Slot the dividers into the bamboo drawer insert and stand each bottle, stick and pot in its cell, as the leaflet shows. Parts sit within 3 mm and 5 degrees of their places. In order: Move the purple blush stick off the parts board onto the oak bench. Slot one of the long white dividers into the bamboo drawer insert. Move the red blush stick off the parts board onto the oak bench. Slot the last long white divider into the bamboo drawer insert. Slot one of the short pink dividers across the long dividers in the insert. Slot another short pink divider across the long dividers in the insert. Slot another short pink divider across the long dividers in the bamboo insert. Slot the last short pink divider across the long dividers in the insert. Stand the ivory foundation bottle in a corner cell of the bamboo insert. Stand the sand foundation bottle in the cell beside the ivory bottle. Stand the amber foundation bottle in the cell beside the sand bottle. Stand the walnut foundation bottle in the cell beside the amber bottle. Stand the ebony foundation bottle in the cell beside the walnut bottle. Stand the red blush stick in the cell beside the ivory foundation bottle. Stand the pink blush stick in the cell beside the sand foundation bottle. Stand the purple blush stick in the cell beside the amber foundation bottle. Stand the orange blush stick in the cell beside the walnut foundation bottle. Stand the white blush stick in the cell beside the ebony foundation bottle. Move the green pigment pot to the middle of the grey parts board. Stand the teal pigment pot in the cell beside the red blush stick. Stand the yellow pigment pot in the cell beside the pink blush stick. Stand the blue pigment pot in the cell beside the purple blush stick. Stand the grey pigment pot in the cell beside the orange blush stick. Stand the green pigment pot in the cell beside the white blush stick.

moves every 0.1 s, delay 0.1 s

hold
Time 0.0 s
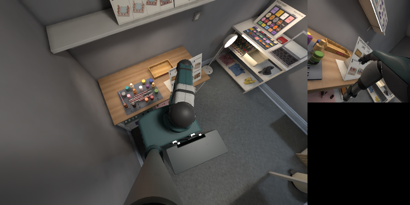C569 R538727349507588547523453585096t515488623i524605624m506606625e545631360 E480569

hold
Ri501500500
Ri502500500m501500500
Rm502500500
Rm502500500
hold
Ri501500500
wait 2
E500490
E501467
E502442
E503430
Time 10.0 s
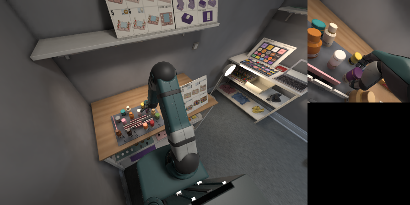C551 R482695390500600500465500594045t515516624i523577625m506577626e506560334 E481551

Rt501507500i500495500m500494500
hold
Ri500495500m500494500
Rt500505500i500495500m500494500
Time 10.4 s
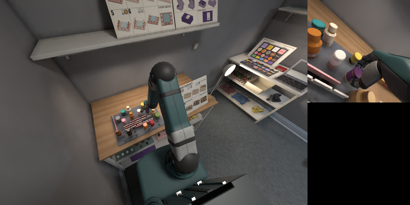C551 R482695390500600500465500594035t515522624i523573625m506572626e506560334 E481551

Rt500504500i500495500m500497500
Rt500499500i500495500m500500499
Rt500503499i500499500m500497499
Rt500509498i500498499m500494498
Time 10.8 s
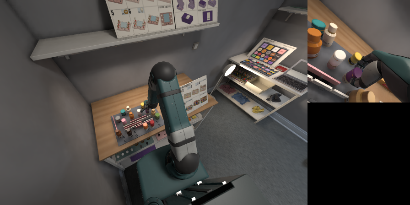C551 R482694390500600500465500594032t515522625i524569626m506570626e506560334 E481551

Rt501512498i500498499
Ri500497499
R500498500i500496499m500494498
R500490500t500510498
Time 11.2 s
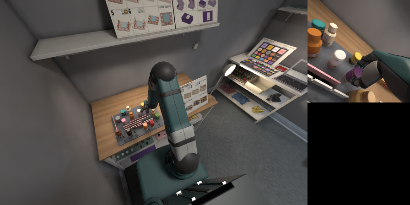C551 R482694390500600500465500594030t516524624i524569625m506569626e506560334 E481551

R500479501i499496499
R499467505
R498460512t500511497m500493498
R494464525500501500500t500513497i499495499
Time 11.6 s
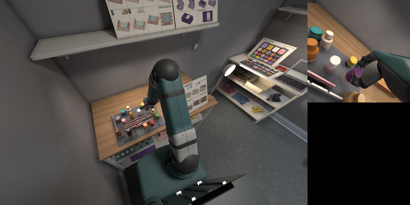C551 R481684392500600500465500594030t516524624i524569625m506569625e508554329 E481551

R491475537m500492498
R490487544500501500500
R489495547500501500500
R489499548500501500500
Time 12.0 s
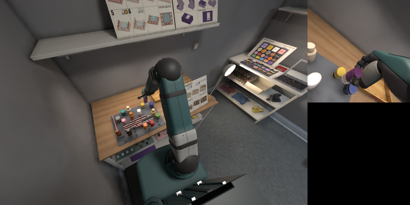C551 R477674408500600500467500594030t516524624i523569625m506569626e509553328 E481551

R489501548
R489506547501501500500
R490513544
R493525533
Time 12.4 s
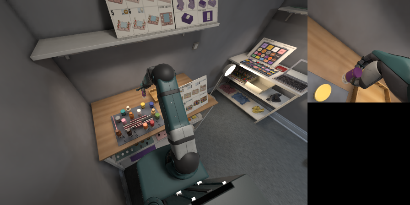C551 R472676428500600499468501595030t516524624i523569625m506569626e507564338 E481551

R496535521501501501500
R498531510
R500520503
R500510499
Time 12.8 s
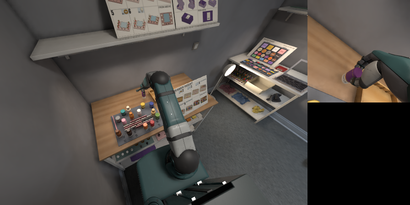C551 R470689436500600500469500595030t516524624i523569625m506569626e504578346 E481551

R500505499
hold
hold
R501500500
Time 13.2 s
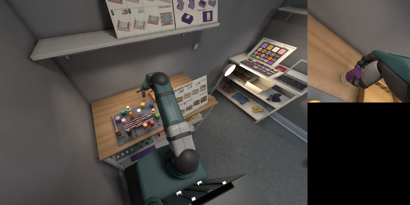C551 R470691436500600500469500595030t516524624i523569625m506569626e504580347 E481551

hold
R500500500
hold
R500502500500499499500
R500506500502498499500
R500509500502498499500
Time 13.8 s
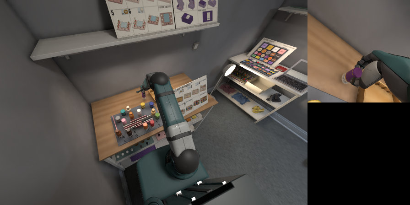C551 R470691436500600500468500595030t516524624i523569625m506569626e504580347 E481551

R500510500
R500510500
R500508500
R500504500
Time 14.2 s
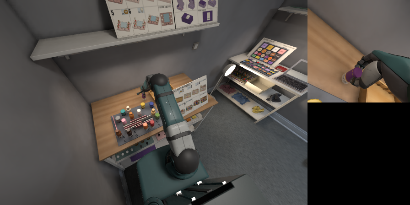C551 R470695437501600502466499594030t516524624i523569625m506569626e504583348 E481551

hold
hold
Rt500510498i500496499m500494498
Rt500503500i500499500m500498500
Rt500499500i500501500m500501500
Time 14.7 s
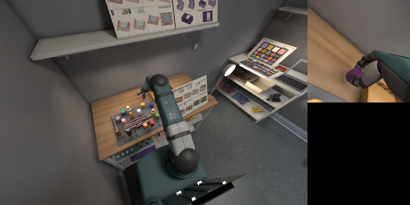C551 R470696437501600502467499594030t516524624i524569625m506569626e504584349 E481551

Rt500497500i500504500m500503500
Rt500495500i500505500m500505500
Rt500493500i500507500m500508499
Rt500496500i500505500m500506499
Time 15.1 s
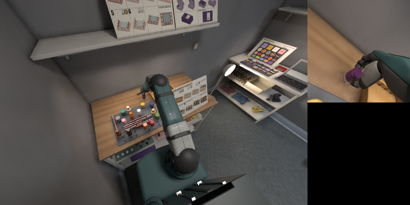C551 R470696437501600502467499594035t516521625i524571625m506571626e504584349 E481551

Rm500503499
hold
hold
R500498500
R500489500
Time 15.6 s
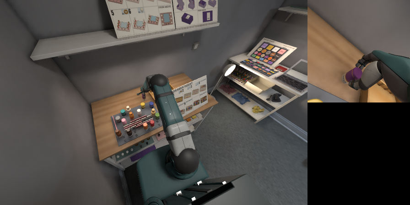C551 R470696437501600502467499594046t515516624i524577625m507578625e504584349 E481551

R500479500
R500477500
R500481500
R500489500
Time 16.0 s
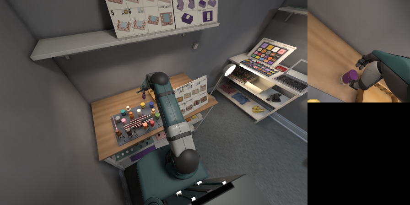C551 R470689437501600502467498594046t515516624i524577625m507578625e504579347 E481551

R500494500
hold
hold
hold
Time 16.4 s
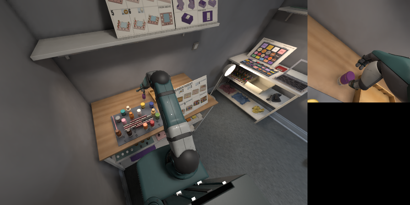C551 R470686437501600502467499594046t515516624i524577625m507578625e504577346 E481551

R503499489500499500500t500513500i500489500m500489500
R507497477501498499500
R510494465501498499500t500513500i500488500m500488500
R512493456500498499500t500503499i500498500m500499500
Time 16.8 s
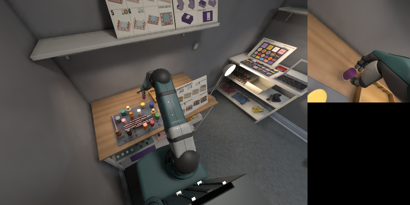C551 R472685430502600503465498594025t515527625i524568625m507568625e505573343 E481551

R513494452499497498500t501513496i499493498m500494498
R513494451499497498500t500502499i500498499m500498499
R513494450500497498500t501513496i499492498m499492498
R514493450500497498500t502521492i498489497m499489496
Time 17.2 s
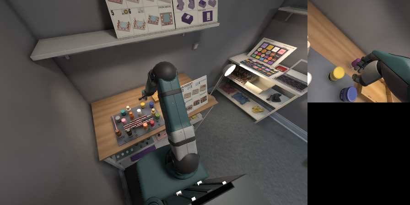C551 R478682409504600504461498592012t516535623i523562624m507563624e507560334 E481551

R513493451499497498500t499498501i500502501m500501501
R513494451499497498500t500504499i500499500m500498500
R513495451499497498500t499488505i501505502m501505503
R512498456499497498500t500500501i500499500m500498500
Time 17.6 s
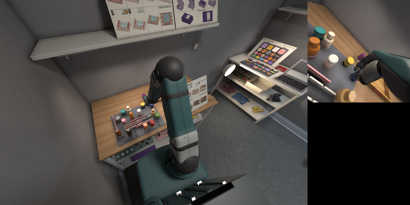C551 R485679387506600504457499590000t516543621i523558624m506558623e510550324 E481551

R507506473t499489503i501503501m500503502
R503512490m500502501
R500511498
R500506500500500500500
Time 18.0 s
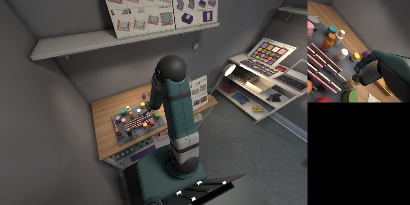C551 R487682377508600504455500589012t515533624i524561625m506561625e511547320 E481551

R500502500
hold
hold
R500509500
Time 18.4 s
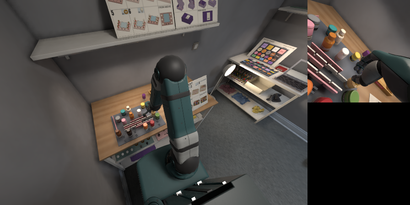C551 R487683378508600504455500589014t515532624i524562625m506561625e511548322 E481551

R500519500
R500528501
R500532501
R500530500
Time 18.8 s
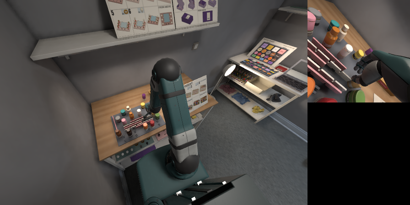C551 R487692378508600504455500589014t515532624i524562625m506561625e508553328 E481551

R501526499
R501521499
R500515500
R500508500
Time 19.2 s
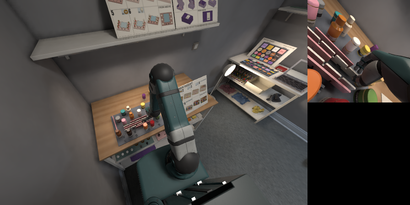C551 R487703378508600504455500589014t515532624i524562625m506561625e505563336 E481551

R500503500
hold
hold
Rt500505500i500497500m500495500
hold
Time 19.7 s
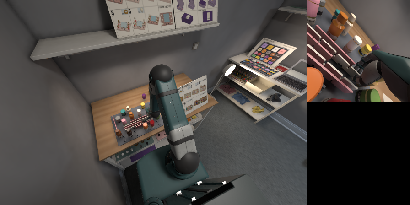C551 R487704378508600504455500589014t515532624i524562625m506561625e505565338 E481551

Ri500496500m500495500
Rt500504500i500496500m500495500
Rt500504500i500496500m500495500
Rt500504500i500496500m500495500
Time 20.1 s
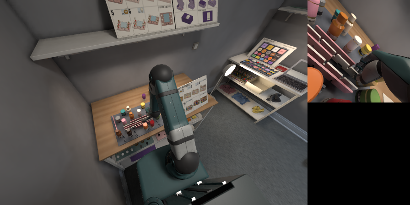C551 R487704378508600504455500589003t515537624i524557625m506555626e505565337 E481551

Rt500499500i500496500m500500499
Ri500496500m500501499
Rt500506498i499499499m500496498
Rt501514496i499497498m499493498
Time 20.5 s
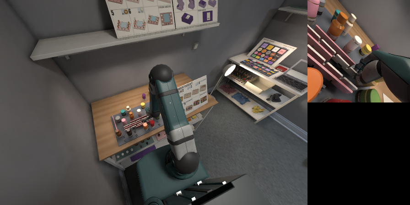C551 R487704378508600504455500589002t515537625i524553626m506555625e505565337 E481551

Rt502519493i498494497m499490496
Rt502519493i498493497
R500499500m499490495
R500494500t502517493
